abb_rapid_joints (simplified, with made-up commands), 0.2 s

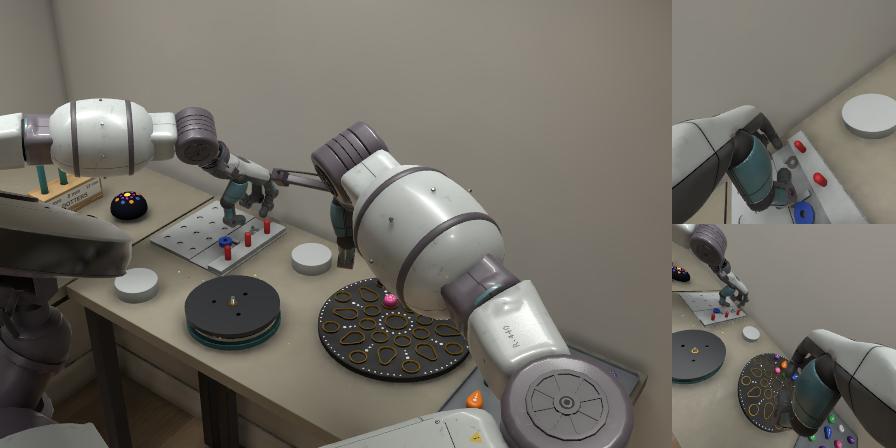R joints 139 30 -83 112 79 -72 47, 679 96 236, 0 -1 -100, 78 62 -1, 13, tips 24 35 133, 26 82 135, 9 54 93. L joints -49 102 80 100 68 -57 41, 759 546 34, -4 -1 -100, -98 -21 4, 24, tips 24 -32 133, 22 -98 145, 9 -55 92. Torso joints 285. Camera 20 -719 962, 51 67 -54, 80 -60 2
T_ROB_R: MoveAbsJ [138.6,29.9,-83.5,111.8,78.6,-72.2,47.4], v10, fine, tool0;
T_ROB_R: g_MoveTo 12.8;
T_ROB_R: Set_thumb [24.4,34.7,133.4];
T_ROB_R: Set_index [25.9,81.6,135.4];
T_ROB_R: Set_middle [8.9,54.2,93.1];
T_ROB_L: MoveAbsJ [-49.1,101.5,80.5,100.2,68.2,-57.3,41.3], v10, fine, tool0;
T_ROB_L: g_MoveTo 23.9;
T_ROB_L: Set_thumb [23.8,-32.3,133.1];
T_ROB_L: Set_index [22.2,-98.4,145.1];
T_ROB_L: Set_middle [8.9,-54.7,92.5];
Set_torso [285.1];

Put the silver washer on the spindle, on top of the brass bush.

T_ROB_R: Set_thumb [24.3,35.0,133.4];
T_ROB_R: Set_index [25.5,81.2,135.6];
T_ROB_R: Set_middle [8.9,54.9,92.6];
T_ROB_L: MoveAbsJ [-49.7,101.1,79.9,100.6,65.7,-54.5,42.7], v50, fine, tool0;
T_ROB_L: g_MoveTo 23.3;
T_ROB_L: Set_thumb [23.9,-33.1,133.0];
T_ROB_L: Set_index [22.2,-98.8,145.0];
T_ROB_L: Set_middle [8.9,-54.8,92.5];
